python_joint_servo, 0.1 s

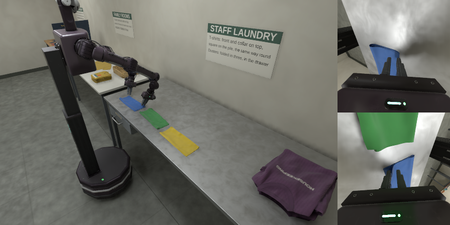R joints 61 6 -110 24 -72 34 23, 452 -132 836, -43 31 -85, -89 0 46, 15. L joints 60 11 -105 28 -74 28 21, 447 145 837, -43 -30 -85, 89 0 -45, 15. Torso joints 901. Base. Camera -225 -1499 1693, 48 69 -54, 81 -59 -4
right.servo_j([1.063, 0.113, -1.913, 0.423, -1.263, 0.589, 0.397])
right.gripper.move(0.015)
left.servo_j([1.055, 0.185, -1.824, 0.497, -1.286, 0.495, 0.372])
left.gripper.move(0.015)
torso.move(0.901)
base.move(0.000, 0.000, 0.000)

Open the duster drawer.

right.servo_j([1.097, 0.154, -1.922, 0.501, -1.254, 0.592, 0.436])
right.gripper.move(0.020)
left.servo_j([1.088, 0.219, -1.846, 0.566, -1.280, 0.510, 0.407])
left.gripper.move(0.020)
